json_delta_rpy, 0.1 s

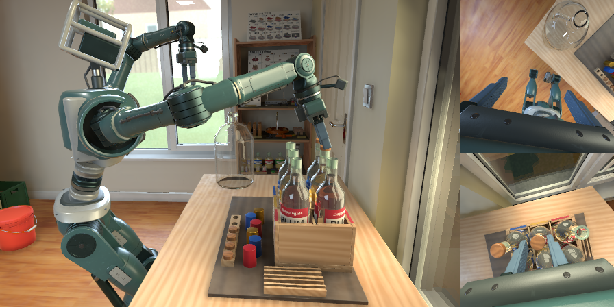R 570 -514 311, 31 -17 -94, -48 -88 0, 37. L 388 151 460, 0 0 -100, 0 -100 0, 110. Base. Camera 30 -1167 509, 36 89 -26, 92 -38 -3

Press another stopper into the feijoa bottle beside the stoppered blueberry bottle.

{"right": {"position": {"x": 0.0, "y": 0.1, "z": -1.4}, "grip": 0.33}}
